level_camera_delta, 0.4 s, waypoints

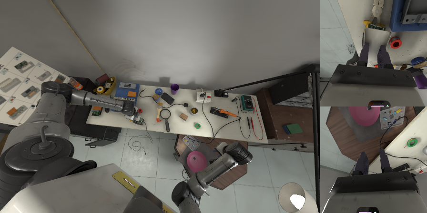R 353 698 -14, 0 100 0, -61 0 79, 30. L -199 785 237, -1 100 -2, 34 2 94, 25. Base. Head 32 68. Camera 866, 0 93 38, 100 0 0

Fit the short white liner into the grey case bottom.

R500499499 L430500558495482501504 B500500500 E499500
